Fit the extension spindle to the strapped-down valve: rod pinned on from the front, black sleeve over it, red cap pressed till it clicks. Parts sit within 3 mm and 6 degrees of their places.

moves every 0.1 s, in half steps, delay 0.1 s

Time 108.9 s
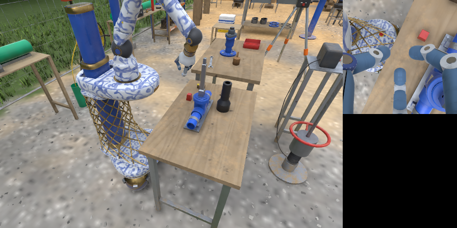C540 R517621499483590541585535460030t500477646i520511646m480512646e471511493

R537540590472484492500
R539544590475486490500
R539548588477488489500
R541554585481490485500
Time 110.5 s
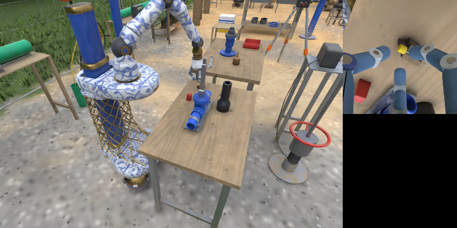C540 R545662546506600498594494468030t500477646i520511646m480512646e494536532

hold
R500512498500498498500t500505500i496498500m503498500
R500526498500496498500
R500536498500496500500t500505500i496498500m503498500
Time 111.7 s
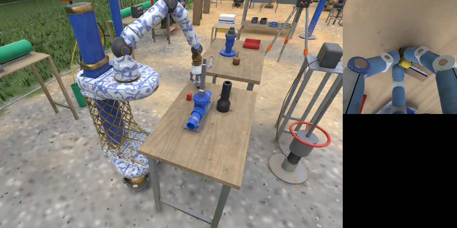C540 R545672546506600498595493470010t500492647i514507647m486505646e498542533

R500500500t500501499i495497498m503501500
Rt500503497i491495496m507498497
Rt500504496i490495495m509497496
R500496500t500502499i494497497m506500498
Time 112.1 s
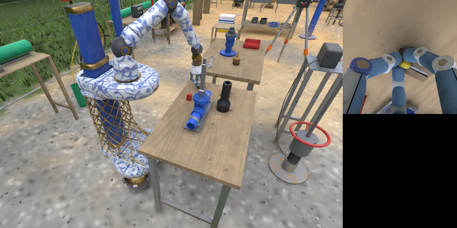C540 R545672546506600498595493470006t500495645i512506646m486505645e498542533

R500472498
R498444494
R489426475t500501499m505499498
R483418453500502498500i493499497m506498498
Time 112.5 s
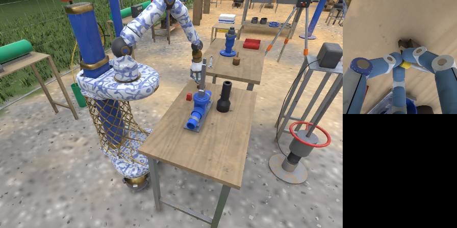C540 R544661543507600498595493470006t500495645i512505646m487506646e494534530

R476424432t500501499i492498497m506497497
R471434418498502500500t500502499i491498496m507497496
R469446410498502500500m508497496
R468456404498502500500
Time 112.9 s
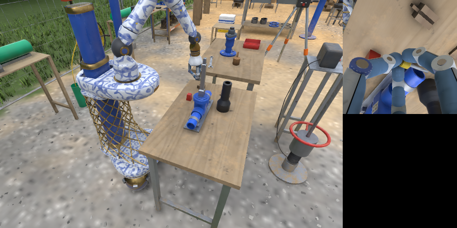C540 R538647526509600498595491469005t500495645i512505646m486504645e484520518

R466466402498504500500i491498496m508499497
R466476400
R466484398498502498500
R464490396498502498500
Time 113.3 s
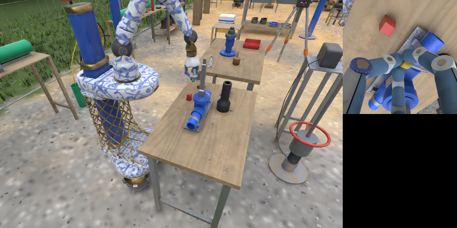C540 R530641504510599497594490467005t500495645i512505646m486505645e476513506

R464498398498502500500
R468506402498502500500
R473510418498502500500t500501500i492499496m507499497
R480510441498502500500t500499501i493499497m507500498
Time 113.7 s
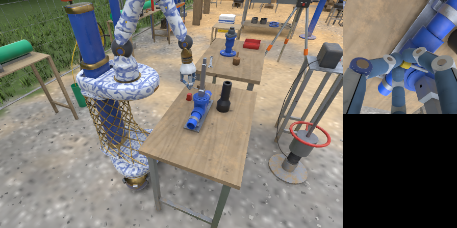C540 R523642484511599497593489466005t500495645i511505646m486505645e473512496

R490506469i493500497m506500498
R496502492
R500500500498500500500t500501499i494498498m506500498
Rt500500499i496498499m504501499
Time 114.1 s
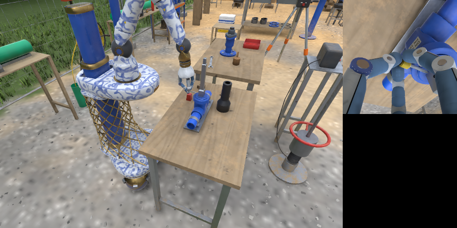C540 R522642480511599496593488465006t500495645i511506646m486505646e473512494

hold
Ri495498498
R508498496498502498500i495499498
R514498495496504494500
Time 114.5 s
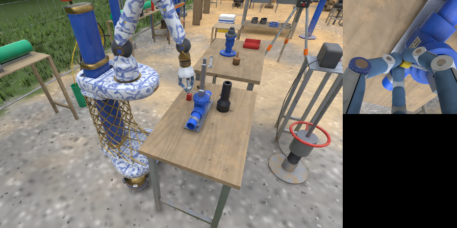C540 R523642479512599495593487465006t500494645i512505647m486506646e474512494

R512500497
R508500498500502498500
R506498496
R506498496
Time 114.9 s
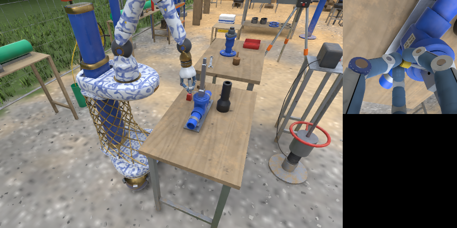C540 R525642479514599494592485463006t500494645i512505647m486506646e474512494

R508500496
R510500497
Rt500503499
Rt500505498i495500497m505499498
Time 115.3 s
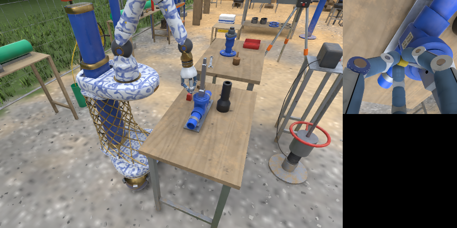C540 R526642478514599494592485463008t500491646i512504647m486506646e475512494

Rt500506497i494499497
Rt500507497i493499497m506498497
R502500498m507497497
R492500504
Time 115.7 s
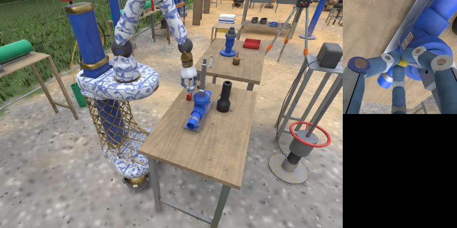C540 R526642478514599494592485463007t500492646i512504646m486505646e475512494

R484500507i493498497m506497497
R486498507t500505497
Rt500501500i496499498m503500499
Ri496498498m504500499
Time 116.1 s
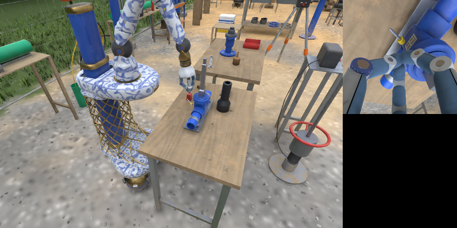C540 R523642479514599494592485463000t500496644i509505645m490504644e473512495

Rt500500502i498499501m501501502
Rm501500502
Rm502499501
R500500500496500494500i495497499m504498500
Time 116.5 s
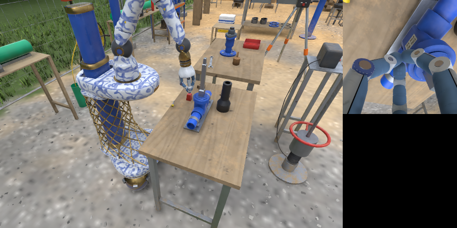C540 R523642479514599494592485463002t500495646i509505647m489505647e473512495

R498500500493500488500i494497499m505498500
R498500500495500490500m506498499
R500500500i496498498m503499498
Rt500505498i493496496m506497496
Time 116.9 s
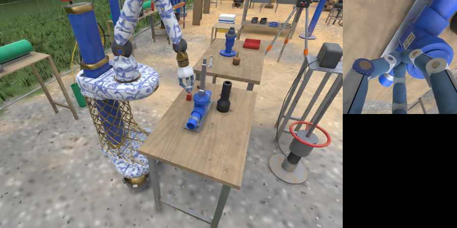C540 R523642479520597491591478464000t500494647i508504648m492504648e472511497

hold
Rm506497497
R500500500500500498500
R498500500496500492500i494497496
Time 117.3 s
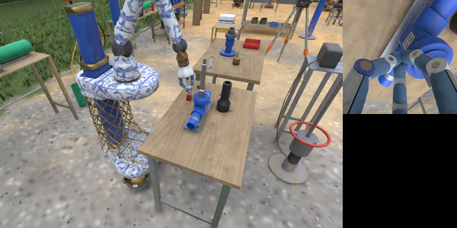C540 R523642479521597491590477464000t500495647i508504648m492505647e472511497

R498500502491500483500
R498500502487500475500t500504497
R500500500488498473500t500503498i494497497m505497497
R502498500493498484500t500503498
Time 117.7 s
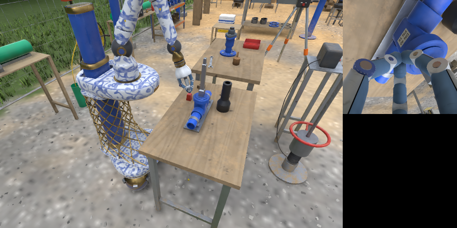C540 R523642479534593485586463466000t500495647i508505647m492505647e471510501

hold
Rm505498497
Rt500503498i495497497
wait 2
R493500518504502508500t500502498i495498497m504498498
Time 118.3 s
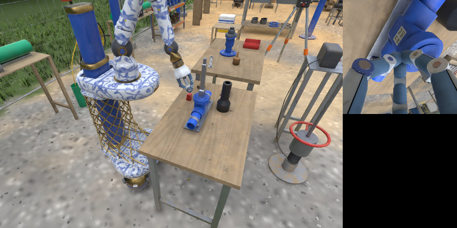C540 R524642479539591483585458467000t500495646i508505647m492505646e471511503

R486500537507504516500t500496499i500501498m499501499
R481498555511504525500t500487500i509506499m492505500
R478498565514504531500t500482500i513508500m488508500
R476498569516504533500t500485501i512507501m489507501
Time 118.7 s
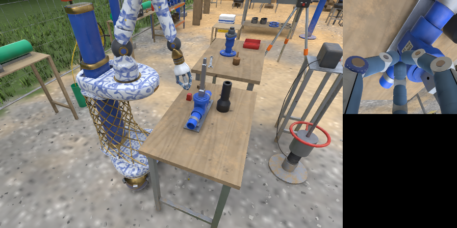C540 R520642489525596488589473463010t500487646i511507646m489507646e469510506

R476498569518504533500
R481500557514504527500t500498500m497501500
R486500541511502519500i501500500m499500500
R491500521507500510500t500501500
